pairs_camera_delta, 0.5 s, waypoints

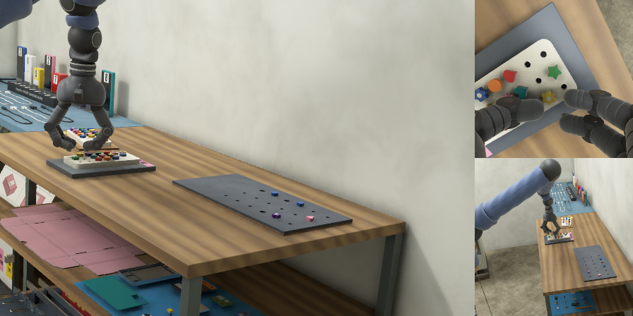R -379 -22 1677, -11 97 23, -99 -10 -8, 19, tips 0 -23 159, 15 20 161, -15 17 160. Base. Camera 429, 9 -97 -22

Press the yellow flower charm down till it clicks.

position x=-14 y=+11 z=-3 rotation rx=-0.3 ry=-0.7 rz=+3.0 grip=-2 thumb thumb_x=+0 thumb_y=+2 thumb_z=-1 index index_x=+0 index_y=-1 index_z=-1 middle middle_x=+0 middle_y=+2 middle_z=+0
